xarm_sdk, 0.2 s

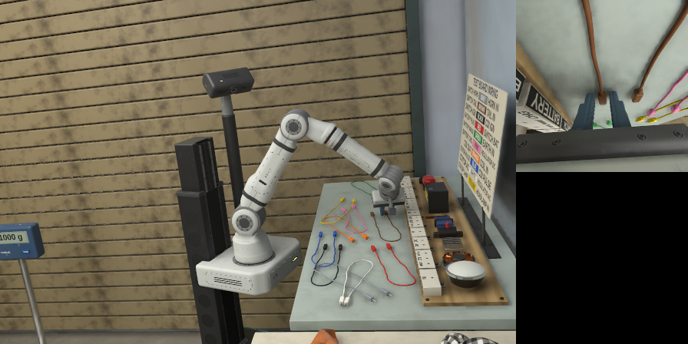R 496 272 836, -31 56 -77, -87 -49 -1, 20. Base. Camera 1146 -1566 1534, -53 81 -25, 85 51 -12
arm.set_servo_cartesian([495.9, 272.1, 835.7, -179.6, 39.9, -60.5])
arm.set_gripper_position(158)
base.move(0.0, 0.0, 0.0)

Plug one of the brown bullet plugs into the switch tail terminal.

arm.set_servo_cartesian([495.7, 272.1, 835.4, -179.6, 39.8, -60.5])
arm.set_gripper_position(3)
base.move(0.2, 0.0, 0.0)
